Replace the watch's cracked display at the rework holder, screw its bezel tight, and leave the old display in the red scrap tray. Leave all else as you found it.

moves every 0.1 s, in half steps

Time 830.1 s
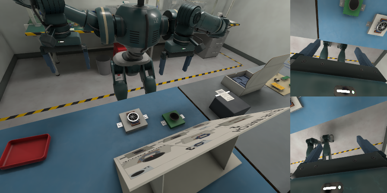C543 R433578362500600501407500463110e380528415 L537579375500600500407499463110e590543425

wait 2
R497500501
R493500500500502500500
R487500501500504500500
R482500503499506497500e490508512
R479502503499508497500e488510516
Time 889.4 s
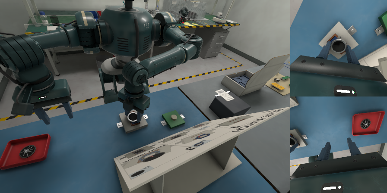C543 R440593315500600500410500457053e380559356 L497613335500600500580500440048e551555387

L497500501500600500500
L500500500502600501500
L500502500502600501500
L500502500499600502500
L499502502499600502500
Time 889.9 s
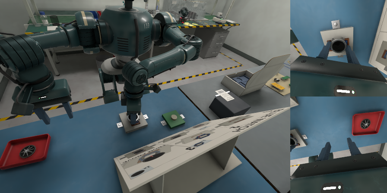C543 R440593315500600500410500457053e380559356 L497613335500600500499500400048e551556387

L499502502502600501500
L499502502503596499500
L500502500500576500500
L498502499500552500500
L500502500500540500500
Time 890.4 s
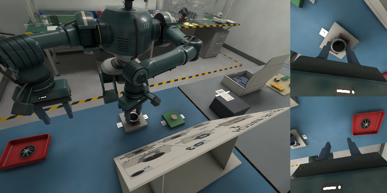C543 R440593315500600500410500457053e380559355 L497613336500600500431500427048e551557387

L500502500500538500500
L500502500500538500500
L500502500500538500500
L500502500500540500500
L500502500500540500500
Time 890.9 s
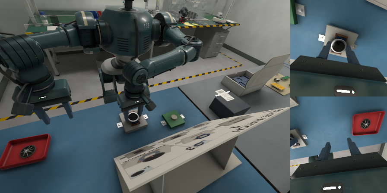C543 R440593315500600500410500457053e380559356 L497613336500600500411500455048e551557387

L500502500500540500500
L500502500500540500500
L500502500500540500500
L500502500500540500500
L500502500500542500500
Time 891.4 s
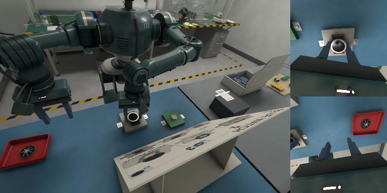C543 R440593315500600500410500457053e380559355 L497613336500600499401500487048e551557387

L500502500500540500500
L500500500500526500500
hold
hold
L500500500500506500522
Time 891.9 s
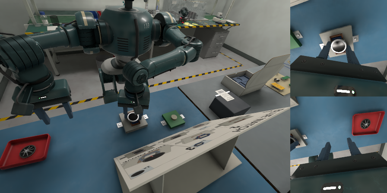C543 R440593315500600500410500457053e380559355 L497613336500600500400500503048e551558387

hold
hold
hold
hold
hold
L500498500
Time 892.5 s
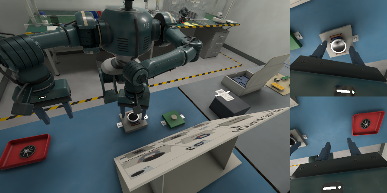C543 R440593315500600500410500457053e380559355 L497613336500600500400500506070e551558387

L500488500
L499472502
L503450507
L506432516
L513424532
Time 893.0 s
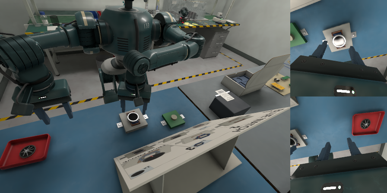C543 R440593315500600500410500457053e380559355 L497603337500600499400500506070e553552388

L517424547
L521436556
L521448556
L514464545503500499500
L509478530
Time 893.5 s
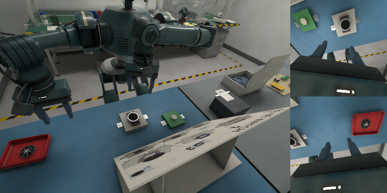C543 R440593315500600500410500457053e380559356 L502587350500600499400500506070e563544393

L505490515
hold
L500500500
hold
hold
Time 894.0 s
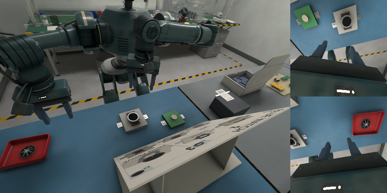C543 R440593315500600500410500457053e380559356 L503586352500600500400500506070e564543393

hold
hold
hold
hold
hold
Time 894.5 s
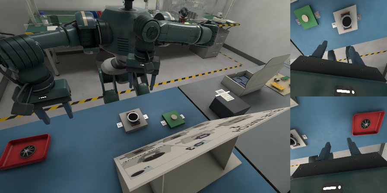C543 R440593315500600500410500457053e380559356 L503586352500600500400500506070e564543393

hold
hold
hold
hold
hold
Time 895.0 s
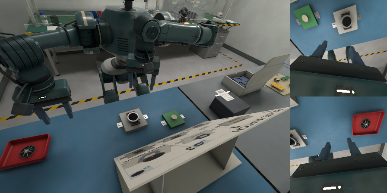C543 R440593315500600500410500457053e380559355 L503586352500600500400500506070e564543393

done
